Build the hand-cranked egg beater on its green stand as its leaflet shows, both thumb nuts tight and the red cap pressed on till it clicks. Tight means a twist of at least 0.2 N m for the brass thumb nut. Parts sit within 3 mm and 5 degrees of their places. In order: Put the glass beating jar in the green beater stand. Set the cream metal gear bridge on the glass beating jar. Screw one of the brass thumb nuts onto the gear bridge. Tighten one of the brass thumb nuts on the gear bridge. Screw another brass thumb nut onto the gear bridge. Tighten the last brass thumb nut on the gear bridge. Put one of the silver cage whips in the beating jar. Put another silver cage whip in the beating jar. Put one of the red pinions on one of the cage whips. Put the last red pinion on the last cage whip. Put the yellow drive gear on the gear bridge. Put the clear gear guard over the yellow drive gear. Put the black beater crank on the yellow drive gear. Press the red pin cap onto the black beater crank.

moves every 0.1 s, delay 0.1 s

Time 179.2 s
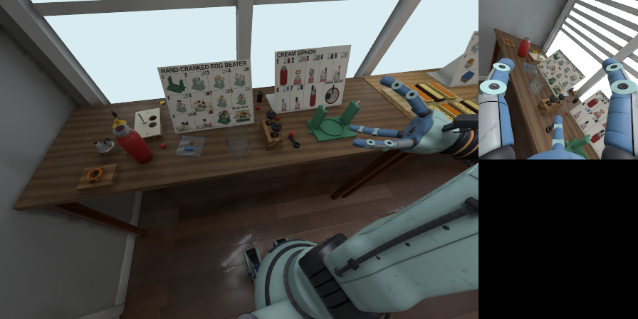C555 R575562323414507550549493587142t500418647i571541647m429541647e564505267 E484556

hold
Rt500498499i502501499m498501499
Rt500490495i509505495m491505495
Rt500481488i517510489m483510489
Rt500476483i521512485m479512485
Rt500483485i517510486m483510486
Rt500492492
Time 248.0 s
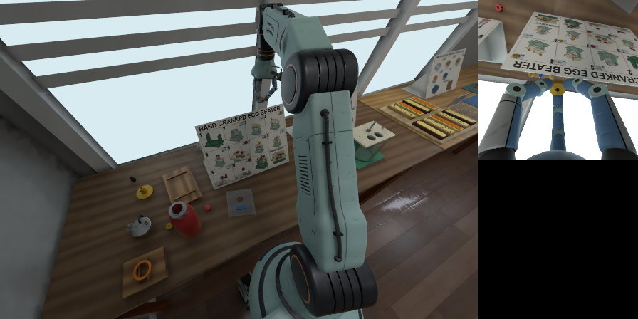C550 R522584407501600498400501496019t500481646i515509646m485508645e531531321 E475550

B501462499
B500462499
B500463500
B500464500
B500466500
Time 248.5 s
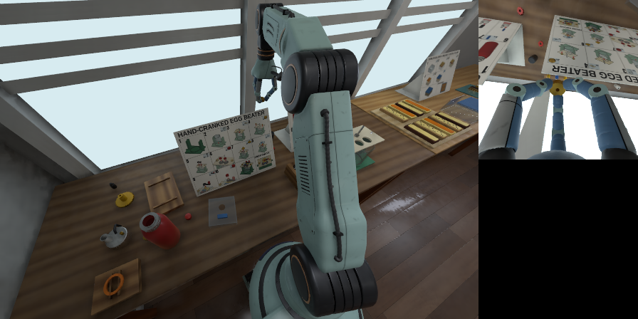C550 R522584407501600498400501496019t500481646i515509646m485508645e531532321 E475550

B500467500
Rt499512494i489491494m511492494 B500470500
B500472500
B500475500
B500478500
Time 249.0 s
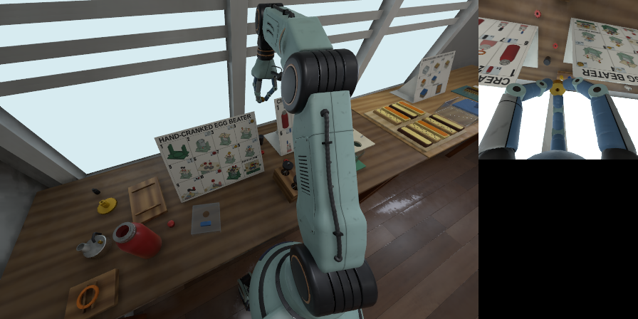C550 R522584407501600498400501496019t500482646i515509646m485508645e532532322 E475550

B500482500
B500485500
B500489500
B500493500
hold
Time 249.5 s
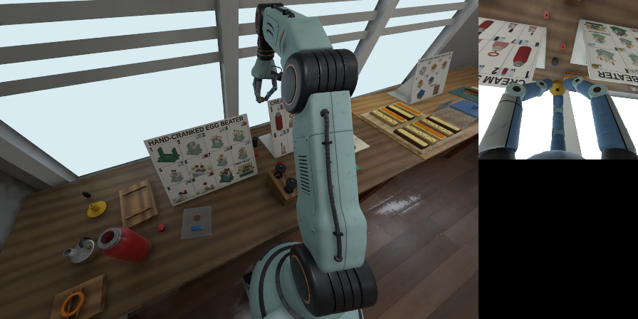C550 R522584407501600498400501496019t500482646i515509646m485508645e532532322 E475550

hold
hold
hold
hold
R510503496500497500500
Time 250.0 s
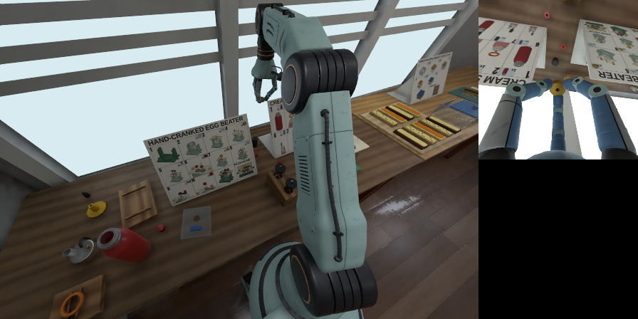C550 R522584407501600498400501496019t500482646i515509646m485508645e533532322 E475550

R521506491500494500500
R533508486500491501500
R542510483500489501500
R548512481500487501500
R551514479500486501500
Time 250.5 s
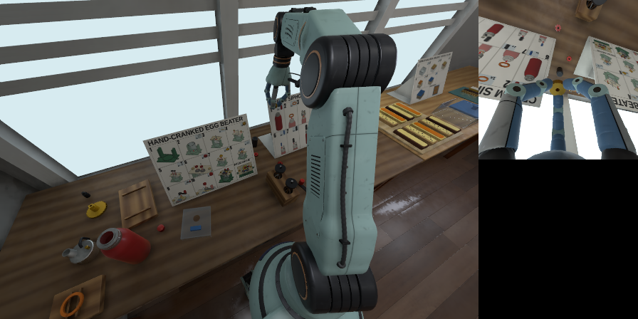C550 R537589401500600498402500481019t500482646i515509646m485508645e539525316 E475550

R553515478500485501500
R552514478500485500500
R553515479500486500500
R552515479500486500500
R551516479500486500500
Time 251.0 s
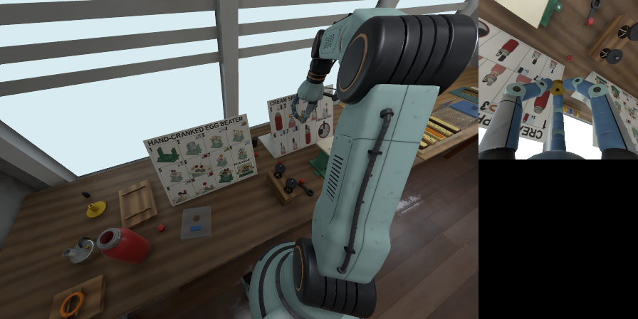C550 R567597389499600499411498455019t500482646i515509646m485508645e549519307 E475550

R551517479500486501500
R551520480500485501500
R549522481500486500500
R542525483500489500500
R532526487500491500500
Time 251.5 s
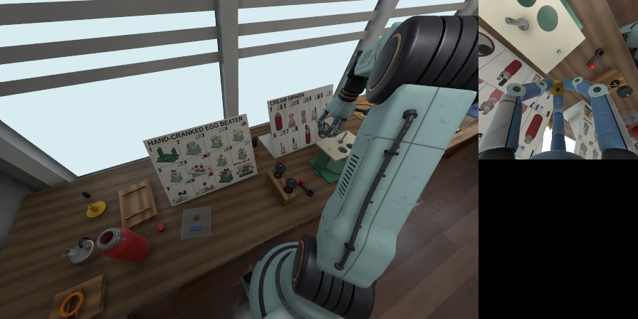C550 R594608378497600498425497434019t500482646i515509646m485508645e559518304 E475550

R518523492
R508518497500498499500
R501510499
hold
hold
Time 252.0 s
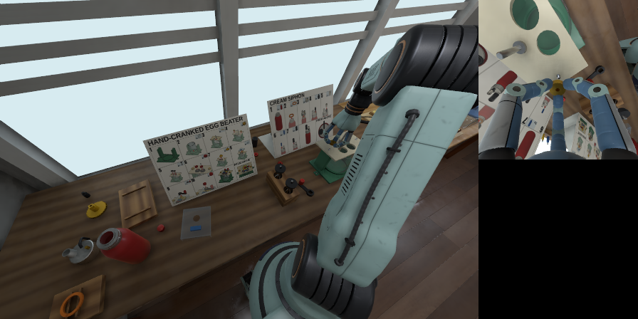C550 R601618375497600498430497429019t500482646i515509646m485508645e564521306 E475550

hold
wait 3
R500500499500500499500
R500501498501500498500t499512494i489492494m512491494
R499503497502500498500
R499504498
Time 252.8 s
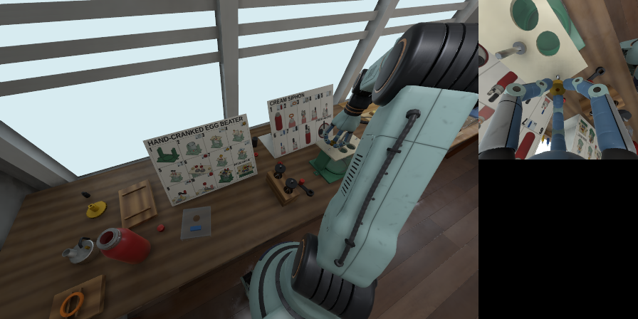C550 R601618375499600499430499429019t500482646i515509646m485508646e563520306 E475550

R500505500500500499500
R500506500
R500506500
R500505500
R500505500
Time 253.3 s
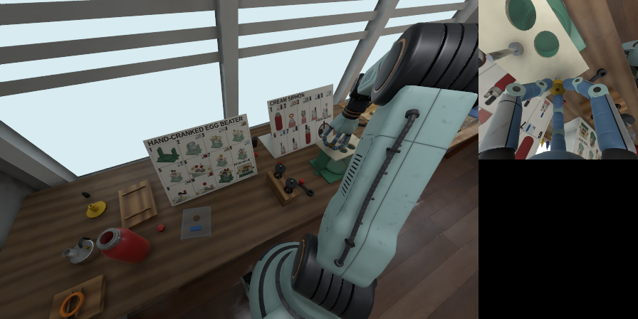C550 R601621375500600500430500429019t500482646i515509646m485508646e563520306 E475550

R500506500
R500506500t499512494
R500505500t499512494
R500505500t499512494
R500505500t499512494m512491493
